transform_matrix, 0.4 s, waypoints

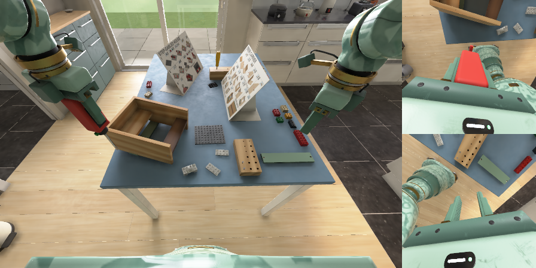R 401 -282 350, 0 0 -100, 74 -67 0, 37. L 401 274 377, 1 -2 -100, -26 -96 2, 42. Base. Head 0 50. Camera 128 1 636, 64 0 -77, 0 -100 0
right matrix: 0.667 0.745 0.004 0.401 0.745 -0.667 -0.003 -0.282 0.001 0.005 -1.000 0.350; gripper: 0.037
left matrix: 0.964 -0.265 0.009 0.401 -0.265 -0.964 -0.019 0.274 0.014 0.016 -1.000 0.377; gripper: 0.042
base: 0.000 0.000 0.000
head: -0.001 0.874

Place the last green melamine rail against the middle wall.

right matrix: 0.667 0.745 0.004 0.400 0.745 -0.667 -0.002 -0.283 0.001 0.005 -1.000 0.350
left matrix: 0.964 -0.265 0.009 0.401 -0.265 -0.964 -0.019 0.273 0.014 0.016 -1.000 0.378; gripper: 0.032
base: 0.011 -0.098 0.002
